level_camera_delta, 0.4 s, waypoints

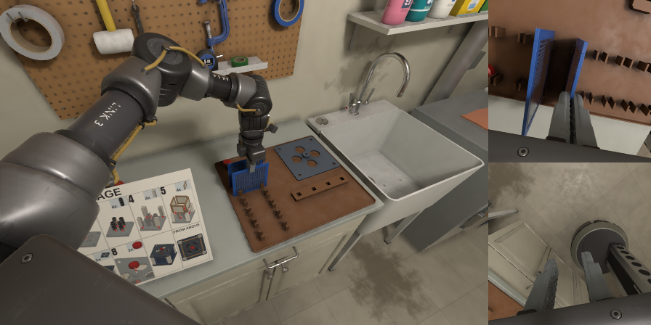R 476 394 20, 0 100 0, -9 0 -100, 30. L 24 574 531, 0 100 0, 38 0 -92, 3. Base. Head 25 46. Camera 1591, 0 72 70, 100 0 0

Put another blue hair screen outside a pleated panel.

R500500500 L500420500500500500497 B500500500 E500500
